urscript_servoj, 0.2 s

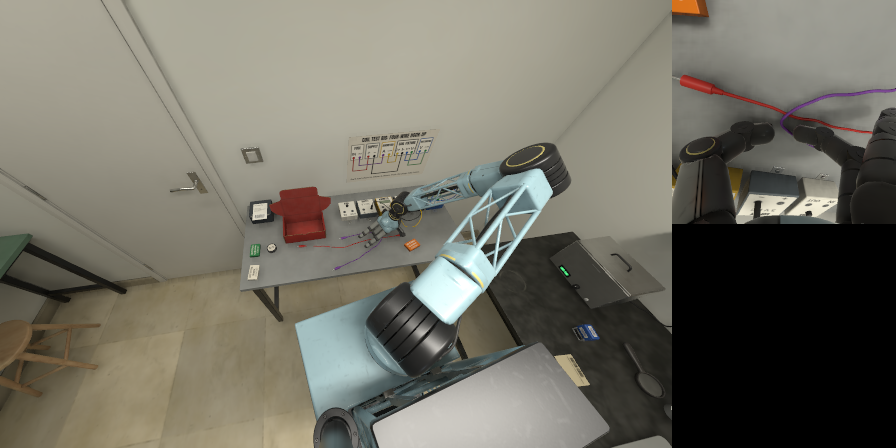R joints 69 72 42 111 96 -29 110, 570 -283 19, 14 13 -98, -18 98 10, 22, tips 0 -24 158, 30 123 159, 0 21 160, -30 123 159. Torso joints 683. Camera 10 178 1025, 56 -20 -80, -34 -94 0
servoj([1.2094, 1.2629, 0.7354, 1.9431, 1.6713, -0.5057, 1.9238])
rq_move(218)
set_thumb([0.000, -0.024, 0.158])
set_index([0.030, 0.123, 0.159])
set_middle([0.000, 0.021, 0.160])
set_ring([-0.030, 0.123, 0.159])
set_torso([0.683])

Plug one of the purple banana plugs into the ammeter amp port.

servoj([1.2142, 1.2521, 0.7442, 1.9506, 1.6843, -0.5114, 1.9121])
set_index([0.030, 0.125, 0.157])
set_middle([0.000, 0.022, 0.160])
set_ring([-0.030, 0.126, 0.156])
